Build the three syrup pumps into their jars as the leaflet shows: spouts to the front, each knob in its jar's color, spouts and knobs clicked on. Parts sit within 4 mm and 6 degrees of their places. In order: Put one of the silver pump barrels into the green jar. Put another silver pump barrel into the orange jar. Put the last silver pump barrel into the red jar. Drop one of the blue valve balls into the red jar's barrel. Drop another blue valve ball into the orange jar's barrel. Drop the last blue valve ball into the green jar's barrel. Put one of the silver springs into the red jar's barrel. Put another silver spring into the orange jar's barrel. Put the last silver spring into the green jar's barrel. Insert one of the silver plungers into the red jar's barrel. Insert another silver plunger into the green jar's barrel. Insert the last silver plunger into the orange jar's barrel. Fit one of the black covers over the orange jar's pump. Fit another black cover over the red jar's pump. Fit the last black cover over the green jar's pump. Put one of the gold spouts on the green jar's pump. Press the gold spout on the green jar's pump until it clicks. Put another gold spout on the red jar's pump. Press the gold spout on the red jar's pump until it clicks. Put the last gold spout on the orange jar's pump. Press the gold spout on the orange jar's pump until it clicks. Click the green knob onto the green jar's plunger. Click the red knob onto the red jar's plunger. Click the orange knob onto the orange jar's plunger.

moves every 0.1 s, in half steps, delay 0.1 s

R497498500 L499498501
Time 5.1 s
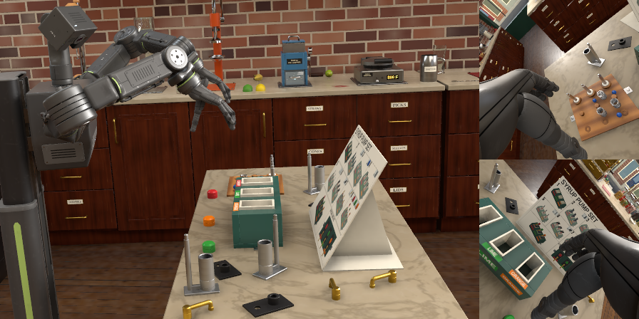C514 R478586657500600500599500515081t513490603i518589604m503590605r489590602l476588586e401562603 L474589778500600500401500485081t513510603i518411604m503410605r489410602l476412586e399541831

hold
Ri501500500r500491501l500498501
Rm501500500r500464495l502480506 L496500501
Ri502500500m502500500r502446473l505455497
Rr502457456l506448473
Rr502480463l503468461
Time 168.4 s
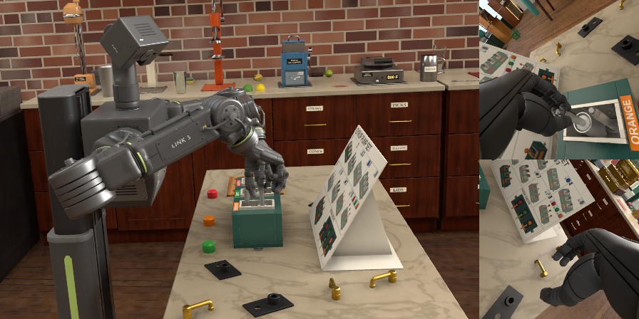C514 R508603566500600501587500550041t513512605i520566606m505566605r492534555l482532550e426583521 L508627658499600500452500588004t513470604i521454605m505453605r491464547l482465543e489588754

Lt501496499i499503499m500501500
Lt500501500i500499500m500499500
L499498501
Lt500502500i500498500m500498500
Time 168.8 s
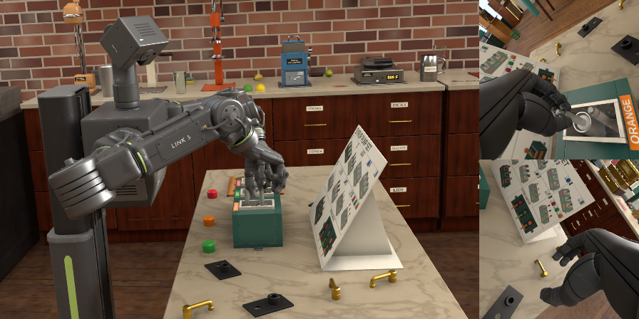C514 R508603566500600501587500550041t513512605i520566606m505566605r492534555l482532550e426583521 L508627658499600500452500588006t512471605i521453606m505452605r491464547l482465543e489588754

Lt500502500i500498500m500498500
Lt500504500i500496500m500496500
Lt500507500i500491500m500492500r500502502l500502502
Li499492500r500501502l500501502
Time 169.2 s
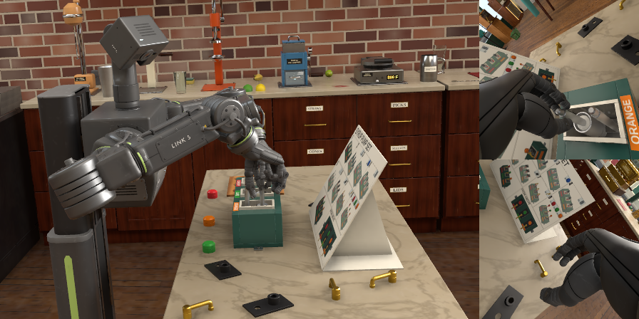C514 R508603566500600501587500550041t513512605i520566606m505566605r492534555l482532550e426583521 L508627658499600500452500588013t512474605i521449606m505449605r491464547l482465543e489588754

Lr500502505l501502504
Ll500501503
Lr500500502
Lr500500502l500500501
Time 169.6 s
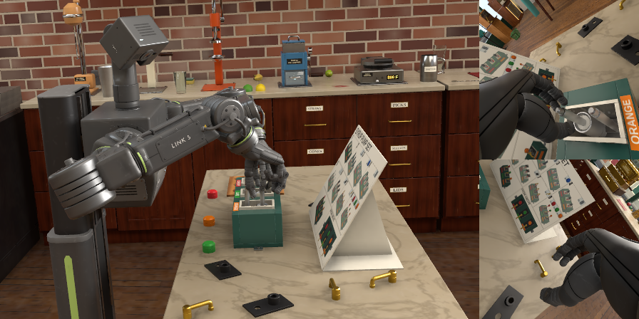C514 R508603566500600501587500550041t513512605i520566606m505566605r492534555l482532550e426583521 L508627658499600500452500588024t512479605i520442606m505443605r491466552l481467547e489588754

Ll501500501
Ll501500501
Lr500500502l501500501
Ll500500501
Ll500500502
hold
L499494501t500503500i500497500m500496500
L497478500500502500500t500506500i500494500m500493500
L493464490500508500500m500494500
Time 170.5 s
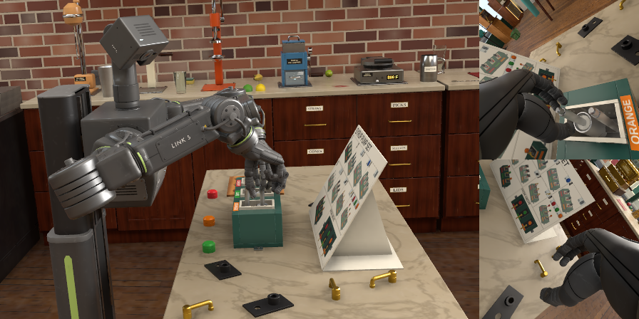C514 R508603566500600501587500550041t513512605i520566606m505566605r492534555l482532550e426583521 L508627658499600500452500588027t512481605i520441606m505441605r491466555l482467550e489588754

L479462464500524500500
L466476436500540500500
L456504411499554499500
L452532402499562499500
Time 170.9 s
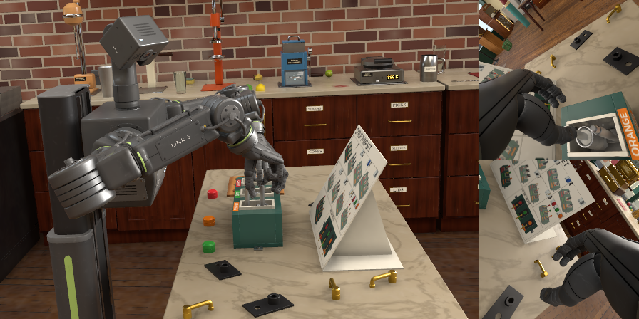C514 R508602566500600500587500550041t513512605i520566606m505566605r492534555l482532550e426583521 L504622650499600500469499595036t512485605i520436606m506436605r491466555l482467550e495586746

L451550397499564499500
L448558397497566500500
L447560396497564500500
L447560396497564500500
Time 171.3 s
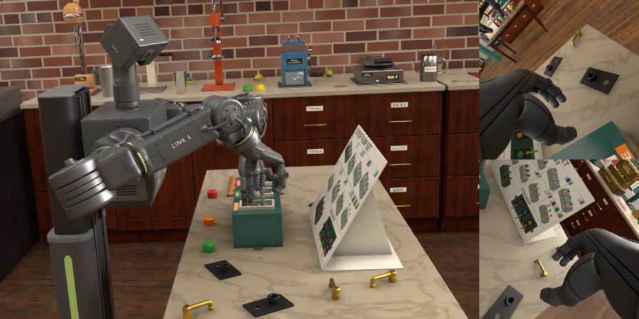C514 R508603565500600500587500550041t513512605i520566606m505566605r492534555l482532550e426583521 L497630635499600500502500600037t512485605i520436606m506436605r491466555l482467550e502590734

L448560397499564499500
L448558400499564499500
L451558403499562499500e509540377
L454552411497556500500
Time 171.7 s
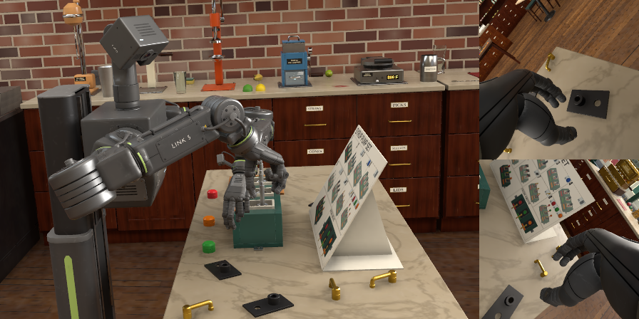C514 R508603565500600500587500550041t513512605i520566606m505566605r492534555l482532550e426583521 L489640617499600501537500593037t512485605i520436606m506436605r491466555l482467550e507598714

L463540430496544499500
L473528451496532499500
L484514474499518499500
hold
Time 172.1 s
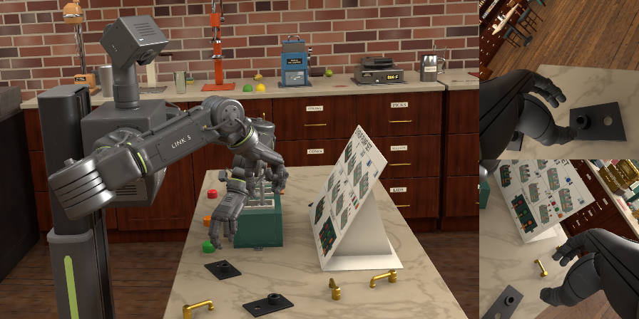C514 R508603565500600500587500550041t513512605i520566606m505566605r492534555l482532550e426583521 L483646605499600500560500580037t512485605i520436606m506436605r491466555l482467550e506604696

L496502499
L499500501
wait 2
L500510503
L503528503
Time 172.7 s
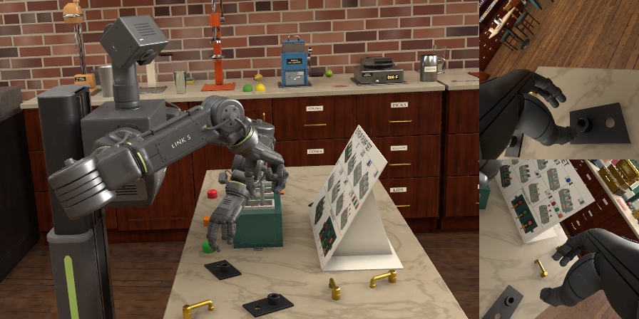C514 R508603565500600501587500550041t513512605i520566606m505566605r492534555l482532550e426583521 L483647605500600500561500579037t512485605i520436606m506436605r491466555l482467550e506604696

L503548503
L503562503499500499500
L501562501
L499554501
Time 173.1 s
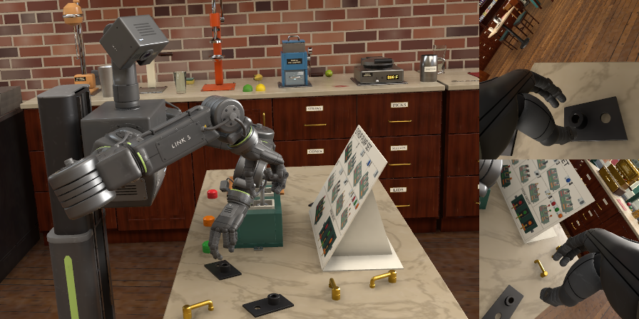C514 R508603565500600501587500550041t513512605i520566606m505566605r492534555l482532550e426583521 L484653605500600500561500579037t512485605i520436606m506436605r491466555l482467550e506608696

L499536501
hold
hold
hold
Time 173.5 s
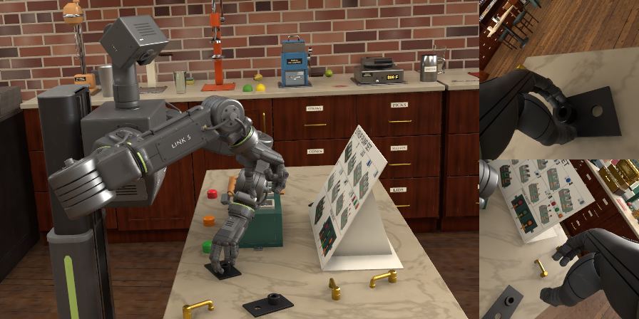C514 R508603565500600501587500550041t513512605i520566606m505566605r492534555l482532550e426583521 L484661605500600500561500579037t512485605i520436606m506436605r491466555l482467550e504612696

hold
Lt500495500i500505500m500504500
Lt500494500i500506500m500505500
Lt500494500i500506500m500505500
Lt500495500i500507500m500505500
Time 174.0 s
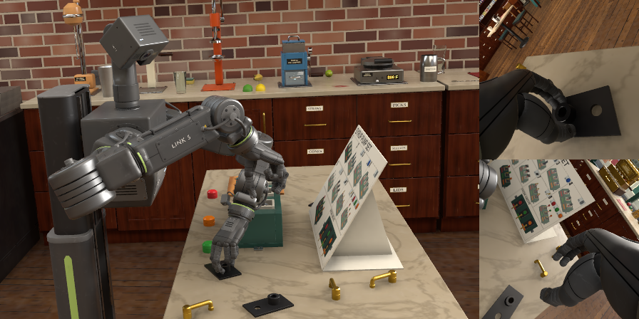C514 R508603565500600501587500550041t513512605i520566606m505566605r492534555l482532550e426583521 L484661605500600499561500579028t512481605i520441606m505440605r491466555l482467550e504612696

Lt500495500i500507500m500505500
Lt500495500i500503500m500505500
Lt501500500i500501499m500505500
Lm500505500
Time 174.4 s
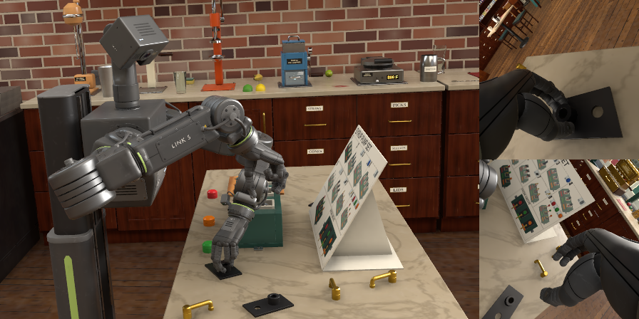C514 R508603565500600501587500550041t513512605i520566606m505566605r492534555l482532550e426583521 L484661605500600499561500579021t512478605i520444606m505445605r491466555l482467550e504612696

Lt501494498i499507498m500501499
Lt501487497i499508499m500501499r500500499l500500498
Lm500501499r500500497l501500498
Lm500503499
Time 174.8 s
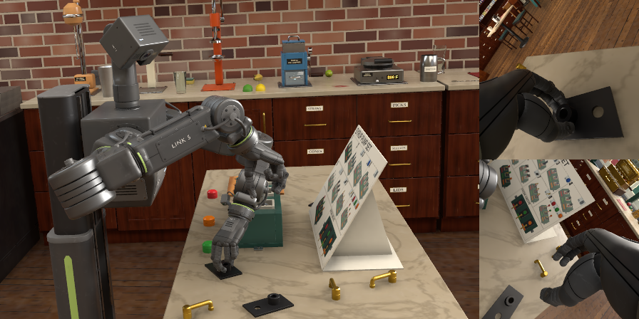C514 R508603565500600501587500550041t513512605i520566606m505566605r492534555l482532550e426583521 L484661605500600499561500579020t512478605i520445606m506446605r491466555l482467549e504612696

Ll501499498
Li499508498r500500498
Lt501488497r500500498l500500498
Lr500500498l500500498
Lr500500498
L499484501t501487497r500500498l500500498
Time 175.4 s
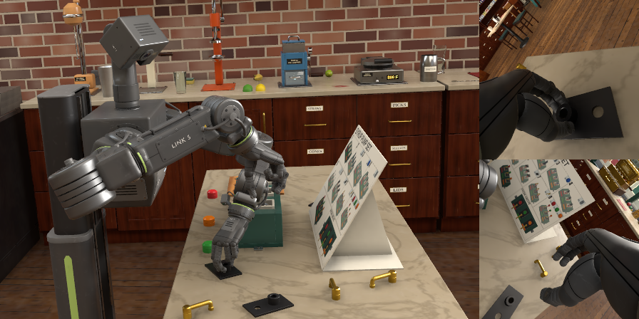C514 R508603565500600501587500550041t513512605i520566606m505566605r492534555l482532550e426583521 L484661605500600499561500579019t512478605i521445606m506446605r491466551l482466546e504612696

L499462501r500499498e507476499
L501426507500496500500i498509497m499504498r500499498l500499498e513456504
L504398516500490500500t502487497e517438517
L513392537500480500500r500499499
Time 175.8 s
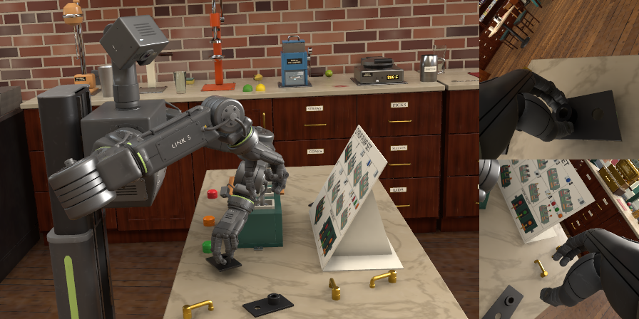C514 R508603565500600501587500550041t513512605i520566606m505566605r492534555l482532550e426583521 L484654605500600499560500580019t511478605i521446606m505446605r492465548l482466544e505609696

L523408558500466500500t503486496r500499499l500499499
L531426578500456500500
L535438586500452500500
L537442587501450501500
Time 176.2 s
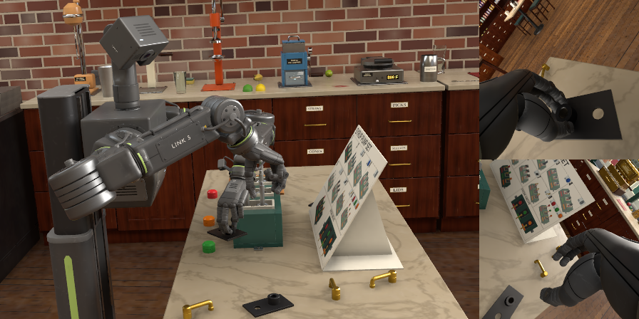C514 R508603565500600501587500550041t513512605i520566606m505566605r492534555l482532550e426583521 L488639615501600499544500590019t512477605i521445606m505446605r492464547l481465543e508599706

L537444587501450501500
L537446587501448501500
L537446590500448500500e470454596
L537446590500448500500
